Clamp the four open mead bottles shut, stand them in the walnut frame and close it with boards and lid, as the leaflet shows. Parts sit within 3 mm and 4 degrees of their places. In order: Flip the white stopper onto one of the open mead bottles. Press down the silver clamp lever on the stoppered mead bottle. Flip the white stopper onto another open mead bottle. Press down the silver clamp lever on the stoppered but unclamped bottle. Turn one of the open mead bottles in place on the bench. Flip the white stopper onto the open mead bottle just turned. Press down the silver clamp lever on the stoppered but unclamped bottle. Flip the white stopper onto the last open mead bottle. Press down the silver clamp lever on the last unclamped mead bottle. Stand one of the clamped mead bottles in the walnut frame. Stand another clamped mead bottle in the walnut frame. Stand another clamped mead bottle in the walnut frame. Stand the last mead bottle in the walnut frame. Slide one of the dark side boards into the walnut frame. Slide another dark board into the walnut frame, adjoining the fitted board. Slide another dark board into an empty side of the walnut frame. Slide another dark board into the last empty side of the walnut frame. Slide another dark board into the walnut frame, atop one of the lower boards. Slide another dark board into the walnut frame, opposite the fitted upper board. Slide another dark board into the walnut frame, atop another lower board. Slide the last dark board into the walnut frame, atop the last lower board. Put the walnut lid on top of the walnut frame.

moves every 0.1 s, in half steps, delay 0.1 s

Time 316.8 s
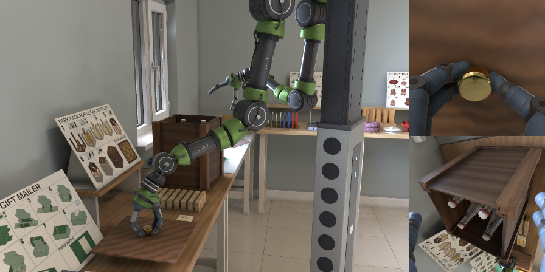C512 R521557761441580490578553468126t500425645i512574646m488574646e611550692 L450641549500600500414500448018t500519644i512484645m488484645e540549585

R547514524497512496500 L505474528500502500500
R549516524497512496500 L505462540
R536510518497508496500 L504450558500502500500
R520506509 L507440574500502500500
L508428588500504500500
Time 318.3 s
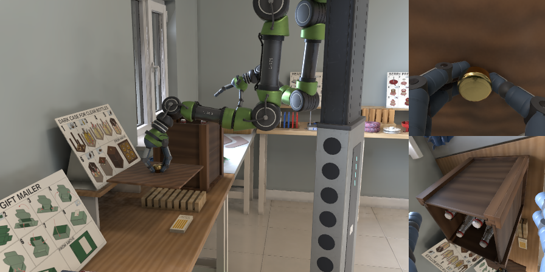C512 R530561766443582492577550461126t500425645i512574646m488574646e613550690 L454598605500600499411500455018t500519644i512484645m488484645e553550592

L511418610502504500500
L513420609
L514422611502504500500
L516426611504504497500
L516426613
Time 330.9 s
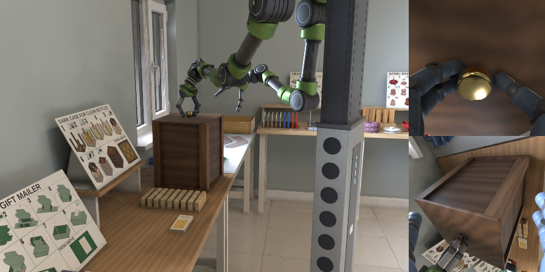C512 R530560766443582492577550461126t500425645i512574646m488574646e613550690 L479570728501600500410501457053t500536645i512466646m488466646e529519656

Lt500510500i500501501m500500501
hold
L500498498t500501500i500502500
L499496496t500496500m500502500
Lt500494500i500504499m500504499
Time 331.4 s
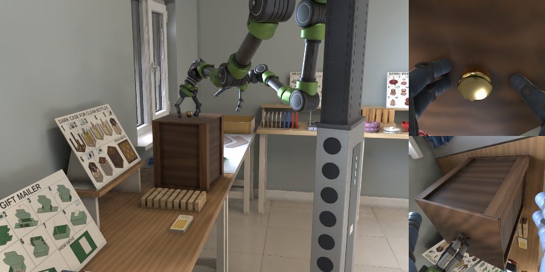C512 R530561766443582492577550461126t500425645i512574646m488574646e613550690 L479570728502600500410501457068t500548645i512463647m488463647e528519656

L501492496t500481499i500514498m500514498
L502490498t500469494i500523495m500523495
L502482498t500498501i500496501m500497501
L501476496t500507502i500489502
L499468496t500514503i500484502m500484502
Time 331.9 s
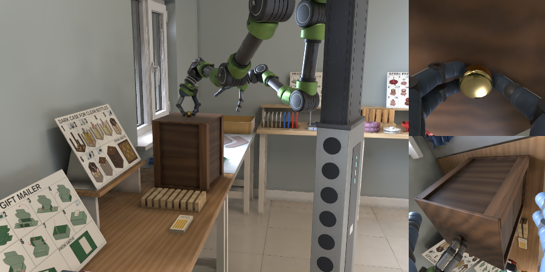C512 R530561766443582492577550461126t500425645i512574646m488574646e613550690 L479568728501600500410501457039t500529644i512473645m488473646e528518656

L501464496t500505500i500493500m500493500
L501464496i500498500m500498500
L501468496
L501478496
L500486498
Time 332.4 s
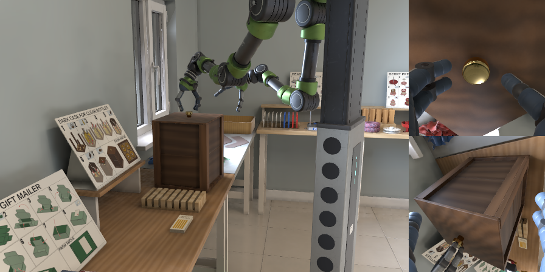C512 R530561766443582492577550461126t500425645i512574646m488574646e613550690 L479561728501600500410501457057t500537645i512463646m488463647e528518656

hold
hold
L501498496
hold
hold
L516492487503500506500
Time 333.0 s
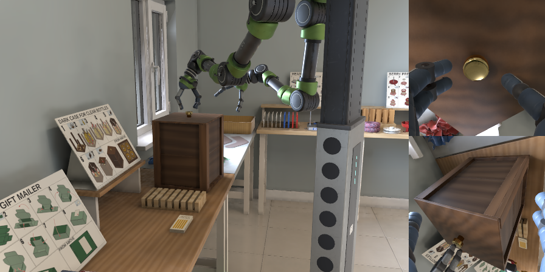C512 R530561766443582492577550461126t500425645i512574646m488574646e613550690 L479560728502600500410501457057t500537645i512464646m488464647e528517657

L530486476506500513500
L554480460512500522500
L572476449517500529500
L590472437522500535500
L601470429525500538500
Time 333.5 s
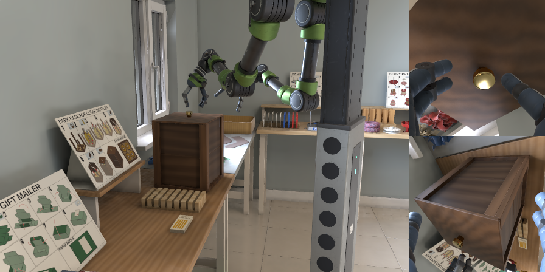C512 R530561766443582492577550461126t500425645i512574646m488574646e613550690 L490556720485598510410490456057t500537645i512464646m488464647e540532644

L603472429525500538500
L596474432524500534500
L576480446519500527500
L554484460514500520500
L531492478508500511500
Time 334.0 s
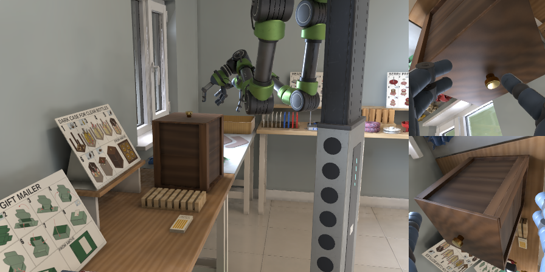C512 R530560766443582492577550461126t500425645i512574646m488574646e613550690 L508551708463589525414477454057t500537645i512464646m488464647e552543627

L514496489503500506500
hold
hold
hold
hold
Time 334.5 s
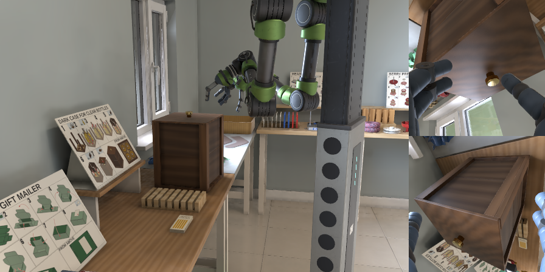C512 R529561766443582492577550461126t500425645i512574646m488574646e613550690 L510550707459587527415475453057t500537645i512464646m488464647e554545623

hold
hold
hold
hold
hold
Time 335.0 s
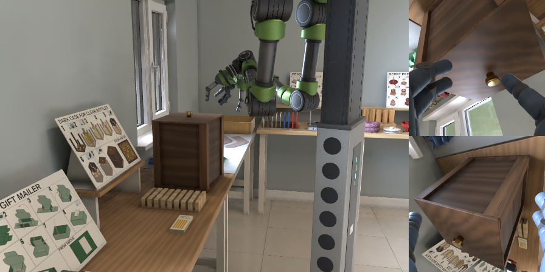C512 R530561766443582492577550461126t500425645i512574646m488574646e613550690 L510550707460587527415475454057t500537645i512464646m488464647e554545623

done
